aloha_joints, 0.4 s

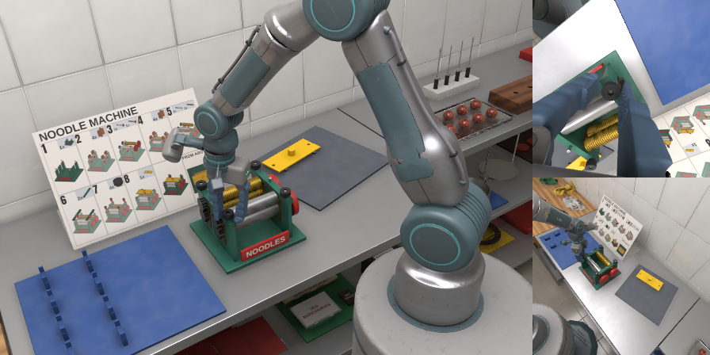R joints -15 23 118 2 35 74, 496 132 146, 8 4 -100, 86 49 9, 34. Torso joints 233. Base. Camera -326 705 928, 62 -54 -57, -68 -73 -5
[-0.266, 0.393, 2.060, 0.036, 0.603, 1.288, 0.38, 0.233, 0.000, 0.000, 0.000]

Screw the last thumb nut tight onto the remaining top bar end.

[-0.251, 0.401, 2.047, 0.142, 0.661, 0.292, 0.38, 0.233, 0.000, 0.000, 0.000]
